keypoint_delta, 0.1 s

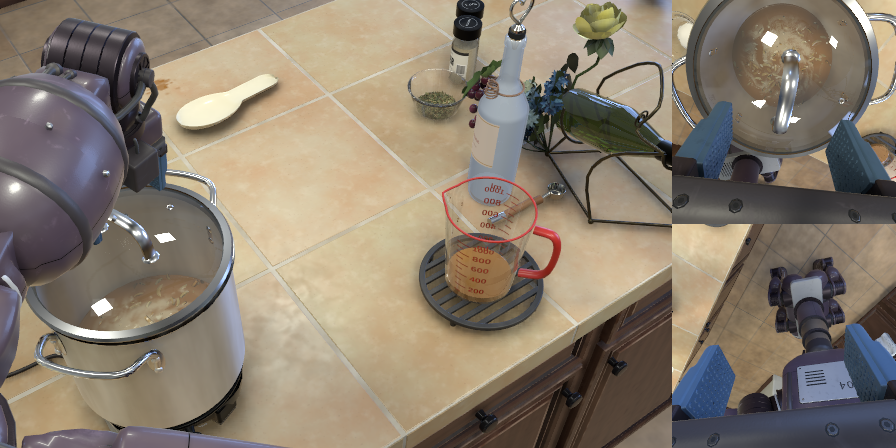R 335 384 508, 0 100 0, 98 0 -20, 94. L -228 567 565, -13 99 8, 56 0 83, 80. Camera 921, -1 73 68, 100 1 0

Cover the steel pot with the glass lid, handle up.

R500500500 L512464492508500510493500488
